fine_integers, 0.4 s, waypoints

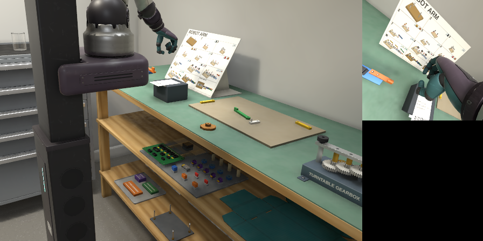R 507 406 1027, 1 3 -100, 100 -2 1, 10, tips 18 29 106, 17 65 108, 6 43 73, -10 40 64, -22 40 58. Base. Camera -322 -919 1301, 54 77 -36, 83 -56 4
50687,40552,102718,-22294,-21938,-392,958,1757,2940,10644,1749,6490,10762,632,4304,7342,-1015,4007,6430,-2174,3971,5781,0,0,0

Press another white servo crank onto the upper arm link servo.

53467,23596,102755,-23154,-21039,-187,986,1685,2869,10721,1726,6474,10751,633,4322,7461,-1016,4008,6528,-2138,3865,5959,2,14,-2
